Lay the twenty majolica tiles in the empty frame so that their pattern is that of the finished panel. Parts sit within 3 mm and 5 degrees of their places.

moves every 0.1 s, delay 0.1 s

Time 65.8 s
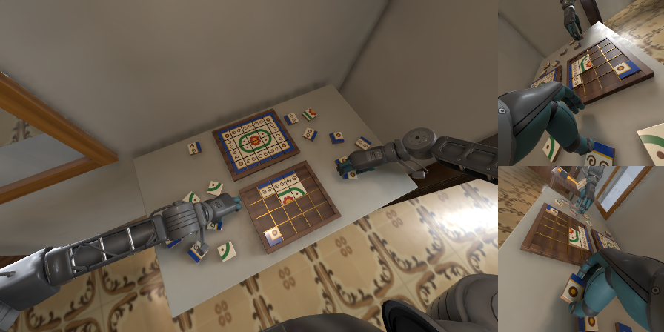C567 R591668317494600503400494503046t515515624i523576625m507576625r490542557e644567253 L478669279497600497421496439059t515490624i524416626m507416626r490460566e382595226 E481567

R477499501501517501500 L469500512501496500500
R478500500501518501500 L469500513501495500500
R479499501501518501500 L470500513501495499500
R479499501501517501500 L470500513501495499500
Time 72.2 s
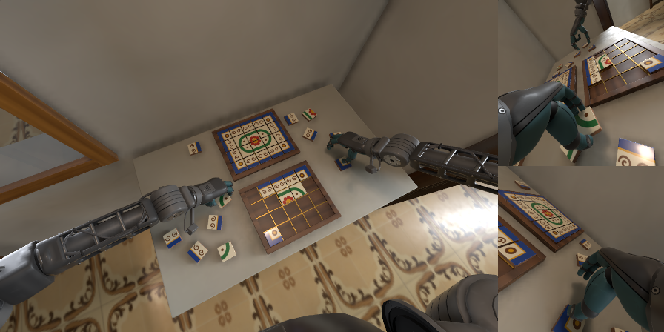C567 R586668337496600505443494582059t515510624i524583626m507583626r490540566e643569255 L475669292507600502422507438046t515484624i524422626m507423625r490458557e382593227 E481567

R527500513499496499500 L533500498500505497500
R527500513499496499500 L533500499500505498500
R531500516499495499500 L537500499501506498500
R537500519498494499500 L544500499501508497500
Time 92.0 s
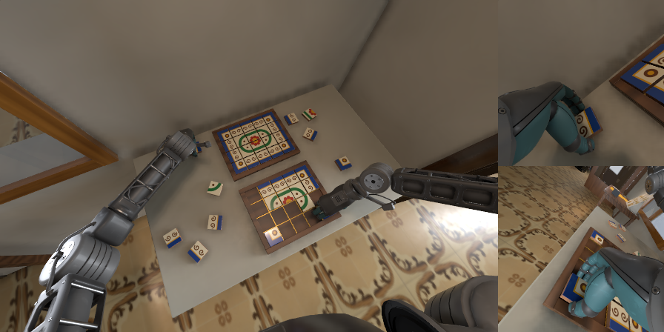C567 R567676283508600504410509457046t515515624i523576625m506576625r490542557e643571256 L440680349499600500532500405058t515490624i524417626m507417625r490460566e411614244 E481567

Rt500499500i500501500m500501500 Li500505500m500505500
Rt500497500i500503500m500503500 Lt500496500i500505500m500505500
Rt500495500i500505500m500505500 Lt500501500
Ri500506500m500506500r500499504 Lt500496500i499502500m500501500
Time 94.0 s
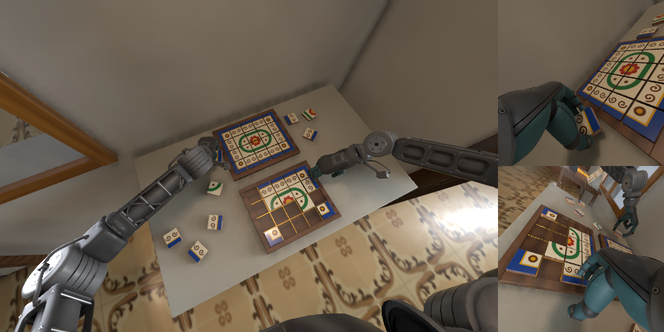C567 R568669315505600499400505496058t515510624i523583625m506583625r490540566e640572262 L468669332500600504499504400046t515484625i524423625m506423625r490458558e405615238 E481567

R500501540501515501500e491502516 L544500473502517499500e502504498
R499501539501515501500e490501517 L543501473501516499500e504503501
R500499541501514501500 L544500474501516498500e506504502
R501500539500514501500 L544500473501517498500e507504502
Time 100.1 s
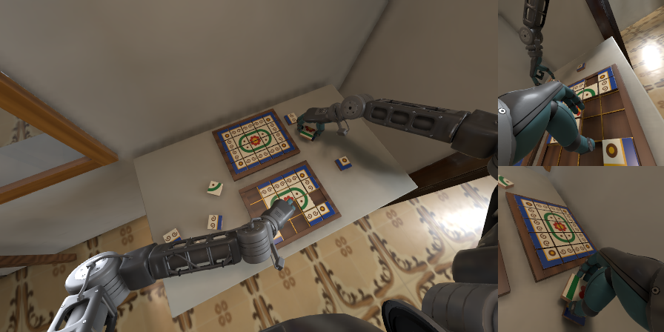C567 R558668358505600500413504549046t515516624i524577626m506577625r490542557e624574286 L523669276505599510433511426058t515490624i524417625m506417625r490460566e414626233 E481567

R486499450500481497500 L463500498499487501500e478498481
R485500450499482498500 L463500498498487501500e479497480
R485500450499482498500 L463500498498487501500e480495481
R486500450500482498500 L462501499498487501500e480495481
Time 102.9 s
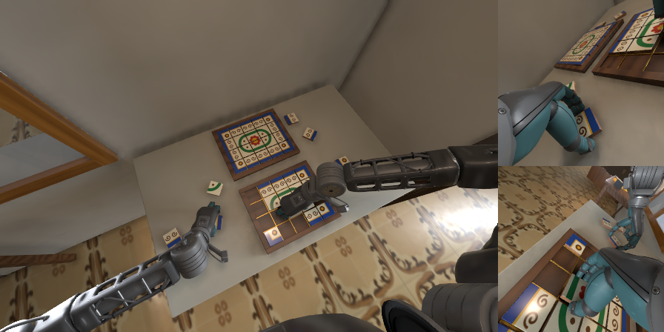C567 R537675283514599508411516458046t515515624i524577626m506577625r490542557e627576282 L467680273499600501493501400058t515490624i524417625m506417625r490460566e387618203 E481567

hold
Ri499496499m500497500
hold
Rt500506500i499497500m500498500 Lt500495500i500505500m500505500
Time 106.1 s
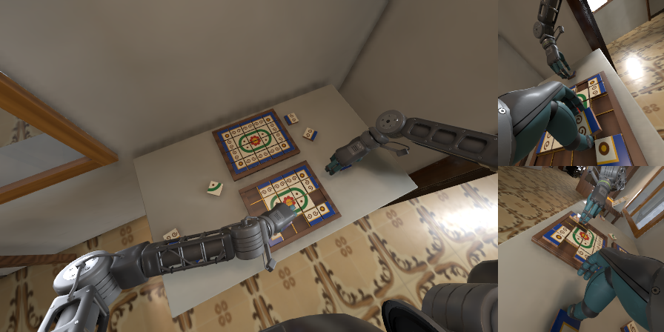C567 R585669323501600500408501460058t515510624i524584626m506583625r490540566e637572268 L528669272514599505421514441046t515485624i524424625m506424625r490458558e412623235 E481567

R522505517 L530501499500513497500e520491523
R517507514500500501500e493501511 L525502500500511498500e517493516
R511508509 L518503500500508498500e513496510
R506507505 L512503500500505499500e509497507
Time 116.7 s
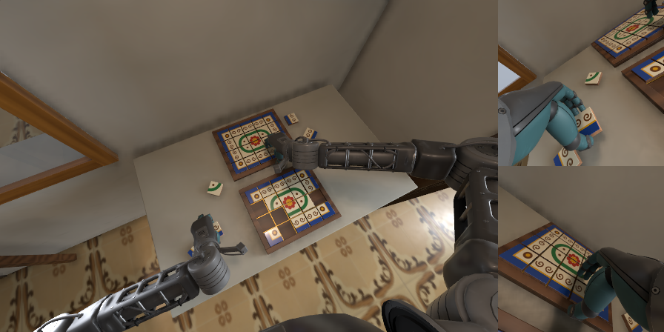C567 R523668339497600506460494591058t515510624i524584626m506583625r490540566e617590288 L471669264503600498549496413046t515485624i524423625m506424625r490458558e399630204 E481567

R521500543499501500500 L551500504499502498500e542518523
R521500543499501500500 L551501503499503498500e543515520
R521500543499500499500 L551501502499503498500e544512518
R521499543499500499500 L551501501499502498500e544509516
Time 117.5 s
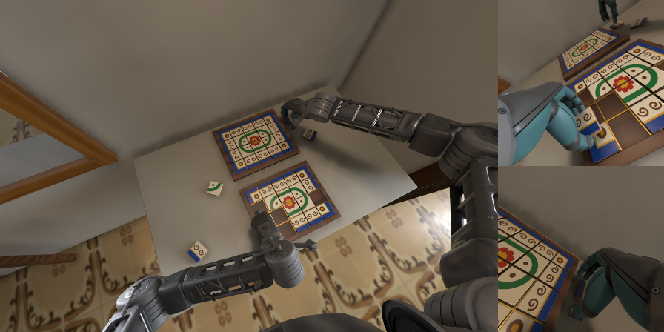C567 R541668376499600502461498592058t515510624i524584626m506583625r490540566e612585294 L516670266508600495543492410046t515485624i524423625m506424625r490458558e437641221 E481567

R511510523 L529501499499502499500e525499504
R507511514 L521503500e517499503
R503510507 L514503499
R501506502 L507502499500500499500
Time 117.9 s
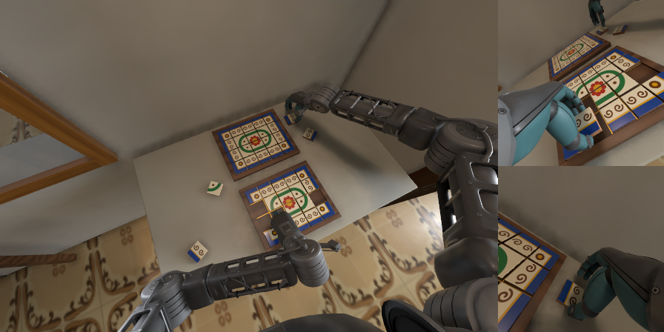C567 R546672386499600500462499592058t515510624i524584626m506583625r490540566e606587297 L529671266509599494540491409046t515485624i524423625m506424625r490458558e449641223 E481567

R500502501
hold
R500500500
R500501499 L500501500
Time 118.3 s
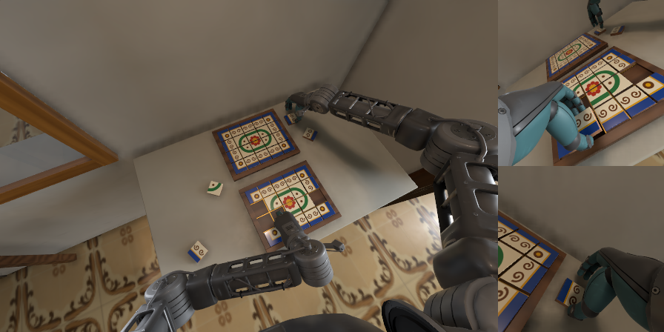C567 R547673387499600501462499593058t515510624i524584626m506583625r490540566e605588297 L531671266509599494540490409046t515485624i524423625m506424625r490458558e451641223 E481567

R500504500 L499506500500500499500
R499507500 L498512500501500499500
R499510500 L498511500
R500510500 L499506500
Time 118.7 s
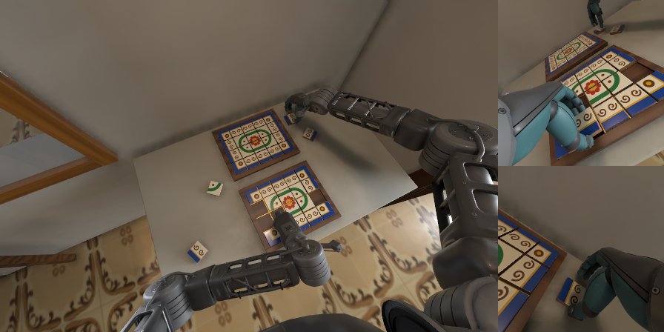C567 R546675387499600501462499592058t515510624i524584626m506583625r490540566e605589297 L531674266510599494540490409046t515485624i524423625m506424625r490458558e449641222 E481567

R501508500
R500506501 L499501501
R500505500 L499501501498500503500
R500504500 L501501501497500506500
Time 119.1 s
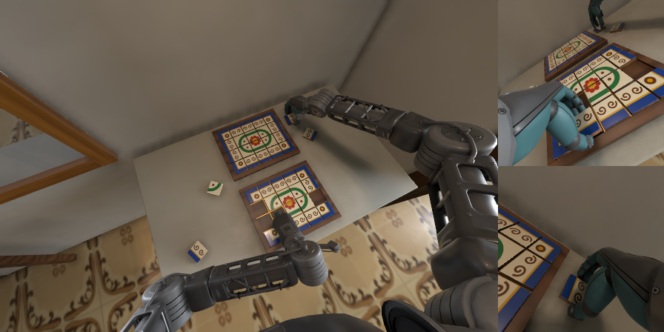C567 R547679387499600501462499593058t515510624i524584626m506583625r490540566e603591297 L531675266510599494540491409046t515485624i524423625m506424625r490458558e449642221 E481567

L501501501498500505500
hold
hold
hold
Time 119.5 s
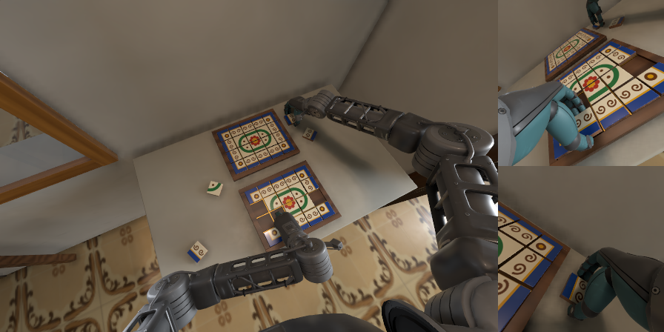C567 R547680387499600501462499593058t515510624i524584626m506583625r490540566e603591297 L531676266504600491541490409046t515485624i524424625m506424625r490458558e452641223 E481567

Rt500505500i500495500m500495500 Lt499494500m500502500
Lt500498500i500501500m500501500
Rt500505500m500495500 Lt500501500i500499500m500499500
Rt500504500i500494500m500495500 Lt500503500i500496500m500497500
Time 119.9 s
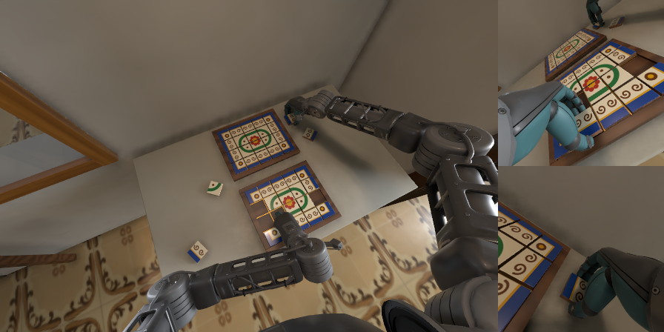C567 R547680387499600501462499593050t515514624i524579626m506579625r490540566e603591297 L531676266504600492541490409047t515486625i524423626m506423625r490458558e452641223 E481567

Rt500504500 Lt500505500i500494500m500495500
Rt500503500i499498500m500499500 Lt500505500i500494500m500494500r500501504
Rt500508499i499498499m500498499r500500497 Lt500502500r500501505
Lr500501506
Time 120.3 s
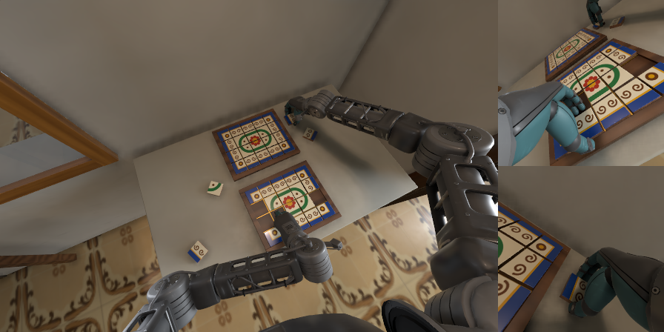C567 R547680387499600501462499593048t515514625i524577626m506577626r490540566e603591297 L531676266504600492541490409058t515491624i524417626m506418625r490459560e452641223 E481567

Rt501509499i500496499m500496499r500500497 Lt500499500r500501504
R500497500t501507499m500495499r500500497 L500497500
R499493499 L500493501r500500502
R499489498r500500497 L498489502500501500500r500500501
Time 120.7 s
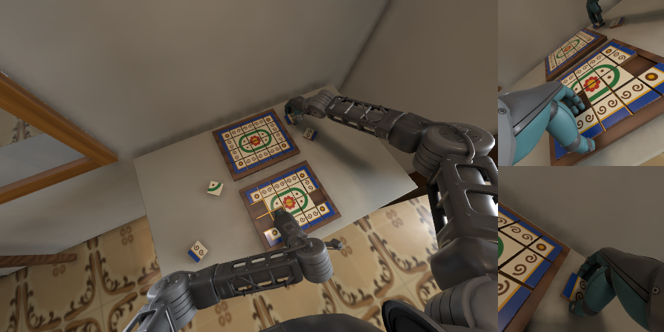C567 R547679387499600501462499593046t515516624i524577625m507577625r490540561e603591297 L531675266504600492541490409059t515490624i524416626m506417625r490460565e452641223 E481567

R498486496 L493487504500502500500
R495482489 L485488508501505501500
R493481480501500500500t500508499r500501498 L478491513501507501500e476495509
R489485470501499501500 L473494516501508501500e469494509
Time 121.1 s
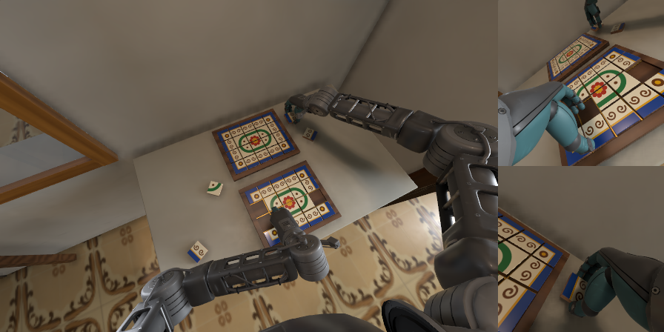C567 R545671382499600502462498593046t515515624i524577625m507577625r490541559e609587295 L525669270503600492535492407058t515490624i524416626m506417625r490460566e446640226 E481567

R486491462501499502500 L470496517501509501500e465493506
R483496454501499502500r500501499 L469498518501510500500e463492503
R481499449502499502500 L468499519501510500500e463491502
R480501447502499502500 L468499518502510501500
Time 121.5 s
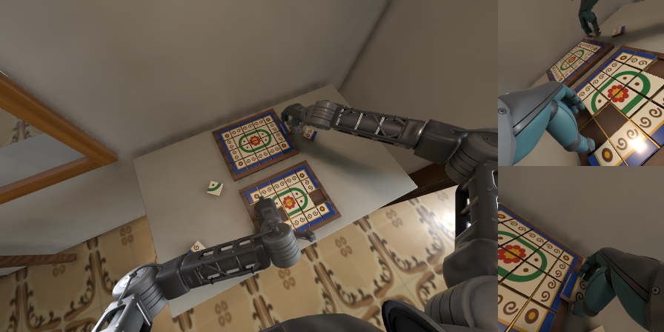C567 R539668366497600504461495592046t515516624i524577625m507577625r490542557e616586291 L513668277502600493523493403058t515490624i524416626m506417625r490460566e434637228 E481567

R480501447501499502500 L468499518502510501500
R481500447501499502500e508503491 L468500518501509500500
R481501448501500502500e506503493 L467500519501509500500
R481501448501500502500 L468499519502510500500
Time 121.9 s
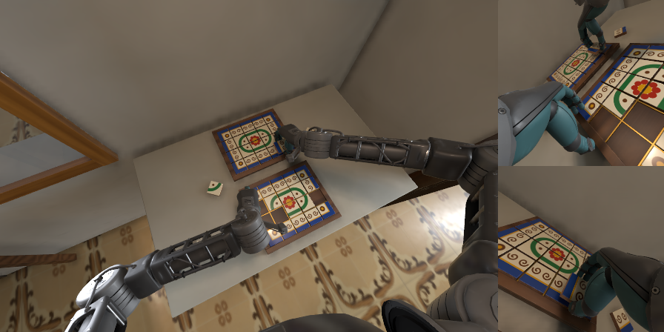C567 R530669343494600507460491591046t515516624i524577625m507577625r490542557e621588285 L499668285500600495508495400058t515490624i524416626m506417625r490460566e419632227 E481567

R481501447501499502500 L468499518502510500500
R481501447502499502500 L468499518501510501500
R480501448502499502500 L468499519501509500500
R480500448502499502500e493515500 L468500519502509500500e473482494
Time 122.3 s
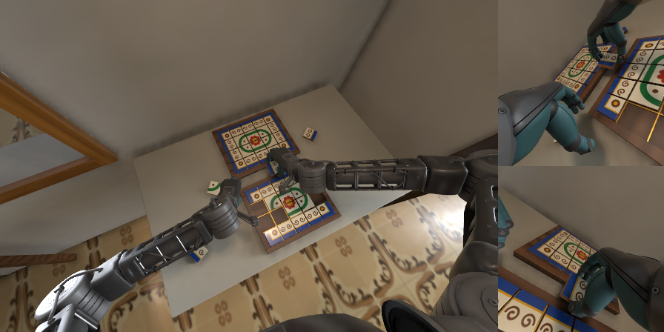C567 R522669320491599510460487591046t515516624i524577625m507577625r490542557e622592282 L485668293499600497493497400058t515490624i524416626m506417625r490460566e405626225 E481567

R481500448501499502500e490517501 L468501518502509500500
R482501451501499502500e488520500 L470503516501509500500
R484502455501499502500e485522499 L473505515501508500500
R486502462e486520499 L479509512501507500500
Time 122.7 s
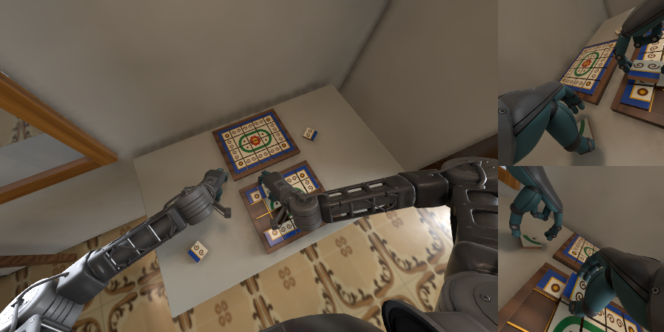C567 R513669296487598512459483590046t515516624i524577625m507577625r490542557e617602282 L470669302499600499478499402058t515490624i524416626m506417625r490460566e393617221 E481567

R489502470501500501500e487518499 L484510509501505500500
R493503479 L490510506501503500500
R495503485 L496509503
R497501493500499500500
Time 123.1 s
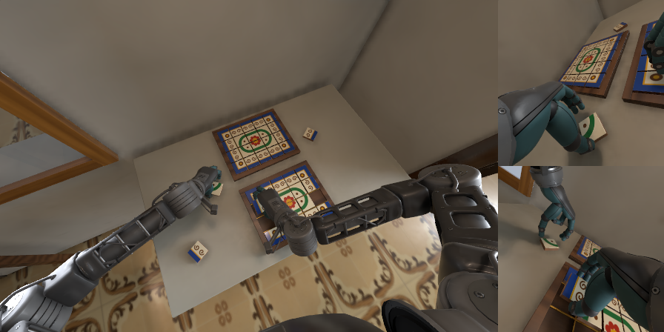C567 R509670286486598514460482590046t515516624i524577625m507577625r490542557e613608282 L465673305499600501473500404058t515490624i524416626m506417625r490460566e391615220 E481567

L500502500
hold
hold
R500507500 L500504500
R500513500500500499500 L501508500500501500500
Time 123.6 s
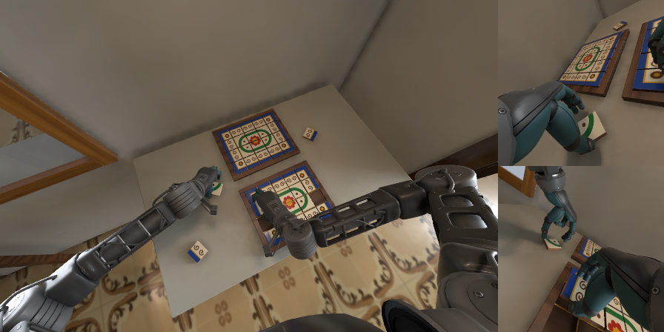C567 R508670285486598513459482589046t515516624i524577625m507577625r490542557e612609282 L465674305499600501473500404058t515490624i524416626m506417625r490460566e391616220 E481567

R501511500 L501509499
R501505500 L500509500
R501502500 L500509501
R501501499501500499500 L500507500
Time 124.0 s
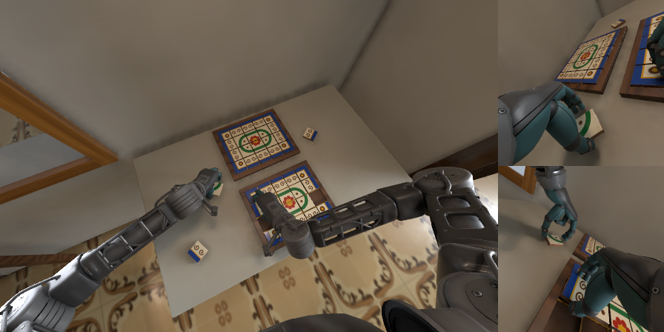C567 R509674285487598513459482589046t515516624i524577625m507577625r490542557e611610281 L465677305499600501472500404058t515490624i524416626m506417625r490460566e392617219 E481567

R500501499502501496500 L500505500
R498502499503501494500 L499503500
L499501500
hold
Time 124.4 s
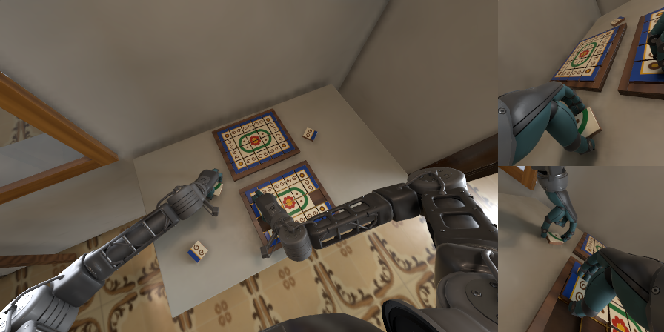C567 R509675285492598516459482589046t515516624i524577625m507577625r490542557e609612281 L465680305499600501472500404058t515490624i524416626m506417625r490460566e393618219 E481567

R501500500500500499500 L501500500
hold
hold
Rt500506500i500497500m500497499 Lt500495500i499505500m500505500
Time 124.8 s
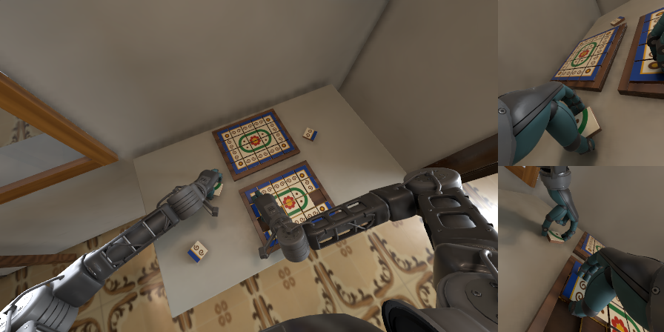C567 R509675285494598517458482589046t515516624i524577625m507577625r490542557e608613281 L465680305499600501472500404058t515490624i524416626m506417625r490460566e393618219 E481567

Rt500502500i500499500m500499500
Rt500499500i500501500m500501500 Li500505500m500505500
Rt500497500i500503500m500503500 Lt500496500i500505500m500505500
Rt500495500i500505500m500506500 Lt500496500i500505500
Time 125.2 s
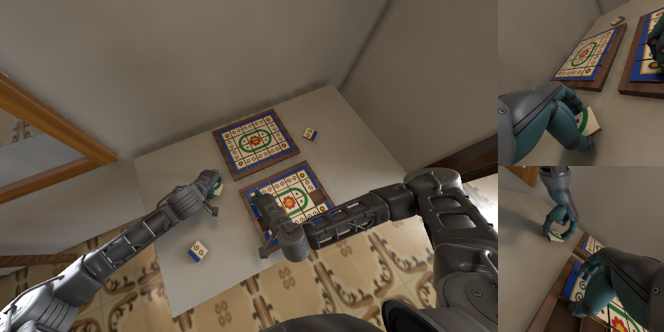C567 R509675285494598517458482589049t515514624i524578625m507578625r490542557e608613281 L465680305499600501472500404049t515486625i524421626m506422625r490460566e393618219 E481567

Ri500505500m500506500r500499504 Lt500499500i500501500m500501500
Rt500498500m500504500r500499505 Lt500494499i500502499m500502499r500500499
Rr500498506 Lt500492499r500500497
R500499500r500499505 Lt500492499i500504499m500504499
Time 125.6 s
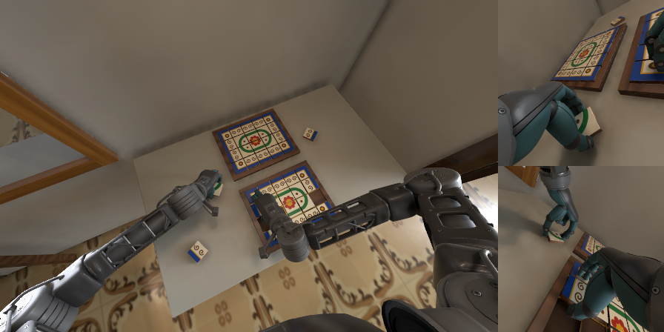C567 R509675285494598517458482589058t515510624i524583625m507583625r490541560e608613281 L465680305499600501472500404047t515486625i524423625m506423626r490460566e393618219 E481567

R500495500 L500498500r500500497
R501491501r500500502 L500495500r500500497
R505488507500499500500 L501491500
R509487514499497500500r500500501e515480504 L503487499500501500500r500500497
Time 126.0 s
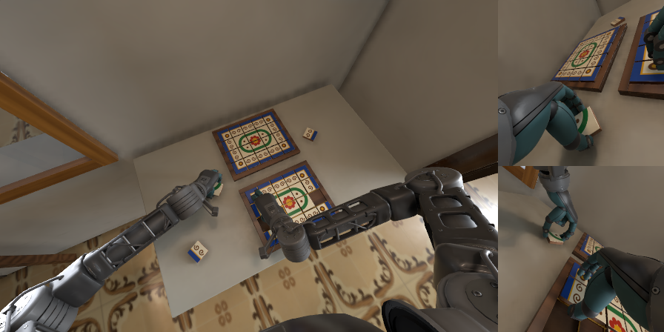C567 R509673285494598517458482589058t515510624i524583625m507584625r490540565e609612282 L465679305499600501472500404046t515485624i524423625m506423625r490460562e393618219 E481567

R516488524499495500500e524470502 L508483497500503499500
R522492532498493499500e530464497 L513482495501505499500
R527496538498491499500e533462491 L520484492501508499500t501493499r500499499
R529499542498491499500e531464488 L526488488501511499500
